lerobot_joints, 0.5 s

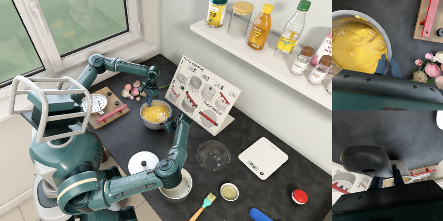R joints 103 17 -111 74 -41 55 122, 516 48 88, -10 59 -80, -99 -15 2, 25. L joints 108 42 -111 82 115 -93 46, 484 248 93, -23 -6 -97, -17 99 -2, 14. Torso joints 256. Base. Camera 163 -647 1091, 29 60 -75, 90 -43 1
{"right_j1.pos": 103.4, "right_j2.pos": 16.7, "right_j3.pos": -110.8, "right_j4.pos": 74.4, "right_j5.pos": -41.0, "right_j6.pos": 54.9, "right_j7.pos": 122.2, "right_grip.pos": 23, "left_j1.pos": 108.5, "left_j2.pos": 42.5, "left_j3.pos": -110.6, "left_j4.pos": 82.5, "left_j5.pos": 115.4, "left_j6.pos": -92.9, "left_j7.pos": 46.1, "left_grip.pos": 12, "t1.pos": 255.8, "forward.pos": 0.0, "left.pos": 0.0, "turn_left.pos": 0.0}

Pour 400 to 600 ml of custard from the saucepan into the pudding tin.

{"right_j1.pos": 106.0, "right_j2.pos": 16.8, "right_j3.pos": -109.9, "right_j4.pos": 74.1, "right_j5.pos": -40.2, "right_j6.pos": 57.3, "right_j7.pos": 123.2, "right_grip.pos": 0, "left_j1.pos": 110.9, "left_j2.pos": 41.5, "left_j3.pos": -110.4, "left_j4.pos": 81.7, "left_j5.pos": 116.3, "left_j6.pos": -95.9, "left_j7.pos": 45.7, "left_grip.pos": 0, "t1.pos": 255.8, "forward.pos": 0.0, "left.pos": 0.0, "turn_left.pos": 0.0}
